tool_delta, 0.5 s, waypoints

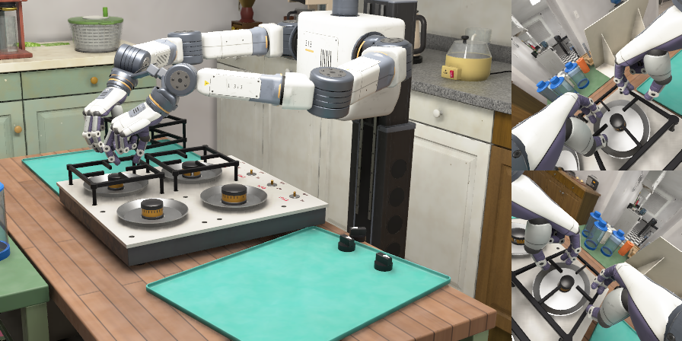R -343 485 1737, 6 99 -16, -67 -8 -73, 29, tips 15 24 124, 24 69 125, 5 67 125, -10 41 60, -22 41 54. L -283 486 1642, -13 98 14, 95 8 31, 29, tips 15 -25 124, 25 -70 125, 6 -68 125, -10 -41 61, -22 -40 54. Base. Camera 628, 0 30 95, 100 -1 0

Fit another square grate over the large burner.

R372363459503501493499t500501501i500499500m501501500r500499506l502497505 L683564517500499492499t500500500i499502500m500499500r500500504l501501505 B500500500
